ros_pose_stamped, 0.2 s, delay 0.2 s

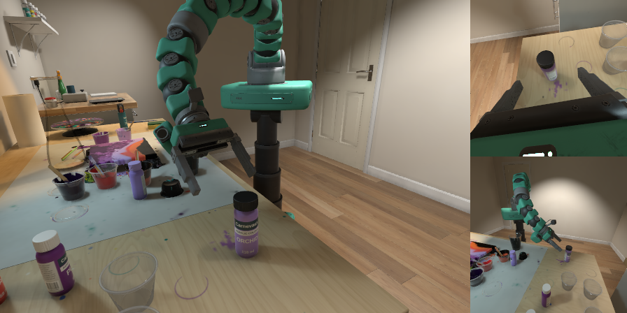R 773 81 123, 45 62 -64, 81 -59 0, 110. Camera 1168 242 316, -89 -31 -34, -32 95 -4
pose: {position: {x: 0.7729, y: 0.0810, z: 0.1230}, orientation: {x: -0.808, y: -0.411, z: -0.377, w: 0.190}}
gripper: {position: 0.1100}

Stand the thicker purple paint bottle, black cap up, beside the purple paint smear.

pose: {position: {x: 0.7652, y: 0.0701, z: 0.1428}, orientation: {x: -0.807, y: -0.414, z: -0.374, w: 0.193}}
